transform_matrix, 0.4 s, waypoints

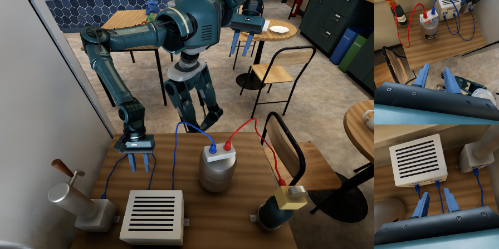R 293 -689 945, 26 -34 -90, -78 -63 1, 36. L 353 -167 1180, 6 -48 -88, -99 -13 0, 36. Base. Camera 618 -795 1487, -44 50 -74, 78 63 -4
right matrix: 0.570 -0.778 0.265 0.293 -0.702 -0.628 -0.336 -0.689 0.428 0.006 -0.904 0.945; gripper: 0.036
left matrix: 0.117 -0.991 0.064 0.353 -0.868 -0.133 -0.479 -0.167 0.483 0.001 -0.875 1.180; gripper: 0.036
base: 0.000 0.000 0.000

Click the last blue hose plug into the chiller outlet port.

right matrix: 0.570 -0.777 0.265 0.292 -0.699 -0.629 -0.340 -0.687 0.431 0.008 -0.902 0.969
left matrix: 0.120 -0.991 0.066 0.353 -0.864 -0.137 -0.485 -0.167 0.490 0.001 -0.872 1.180
